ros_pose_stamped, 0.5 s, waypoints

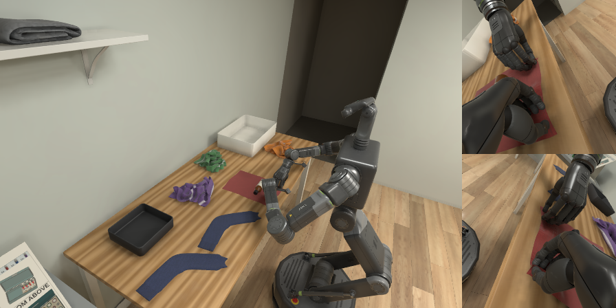R 362 -116 13, 0 2 -100, 18 98 2, 2, tips 16 44 120, 21 58 123, 4 63 124, -12 61 121, -28 64 110. L 363 48 15, 0 -2 -100, -17 99 -2, 19, tips 15 -30 124, 21 -64 125, 4 -65 125, -12 -65 122, -28 -67 109. Base. Camera 20 1278 1052, 39 -77 -50, -88 -48 5
right_pose: {position: {x: 0.3619, y: -0.1161, z: 0.0131}, orientation: {x: 0.091, y: 0.996, z: 0.012, w: 0.000}}
right_gripper: {position: 0.0018}
right_thumb: {thumb_x: 0.0162, thumb_y: 0.0436, thumb_z: 0.1205}
right_index: {index_x: 0.0207, index_y: 0.0576, index_z: 0.1234}
right_middle: {middle_x: 0.0040, middle_y: 0.0631, middle_z: 0.1239}
right_ring: {ring_x: -0.0122, ring_y: 0.0612, ring_z: 0.1213}
right_little: {little_x: -0.0277, little_y: 0.0636, little_z: 0.1096}
left_pose: {position: {x: 0.3629, y: 0.0480, z: 0.0147}, orientation: {x: -0.084, y: 0.996, z: -0.012, w: 0.000}}
left_gripper: {position: 0.0189}
left_thumb: {thumb_x: 0.0154, thumb_y: -0.0305, thumb_z: 0.1237}
left_index: {index_x: 0.0208, index_y: -0.0642, index_z: 0.1253}
left_middle: {middle_x: 0.0043, middle_y: -0.0646, middle_z: 0.1253}
left_ring: {ring_x: -0.0121, ring_y: -0.0654, ring_z: 0.1216}
left_little: {little_x: -0.0276, little_y: -0.0673, little_z: 0.1093}
base: {forward: 0.0000, left: 0.0000, turn_left: 0.000}

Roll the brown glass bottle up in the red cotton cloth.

right_pose: {position: {x: 0.3628, y: -0.1121, z: 0.0124}, orientation: {x: 0.091, y: 0.996, z: 0.012, w: 0.000}}
right_gripper: {position: 0.0000}
right_thumb: {thumb_x: 0.0182, thumb_y: 0.0625, thumb_z: 0.1114}
right_index: {index_x: 0.0199, index_y: 0.0455, index_z: 0.1186}
right_middle: {middle_x: 0.0040, middle_y: 0.0553, middle_z: 0.1215}
right_ring: {ring_x: -0.0121, ring_y: 0.0574, ring_z: 0.1213}
right_little: {little_x: -0.0276, little_y: 0.0596, little_z: 0.1096}
left_pose: {position: {x: 0.3642, y: 0.0436, z: 0.0127}, orientation: {x: -0.084, y: 0.996, z: -0.012, w: 0.000}}
left_gripper: {position: 0.0000}
left_thumb: {thumb_x: 0.0202, thumb_y: -0.0708, thumb_z: 0.1046}
left_index: {index_x: 0.0198, index_y: -0.0423, index_z: 0.1164}
left_middle: {middle_x: 0.0044, middle_y: -0.0527, middle_z: 0.1201}
left_ring: {ring_x: -0.0121, ring_y: -0.0600, ring_z: 0.1216}
left_little: {little_x: -0.0277, little_y: -0.0616, little_z: 0.1094}
base: {forward: 0.0002, left: 0.0005, turn_left: 0.000}
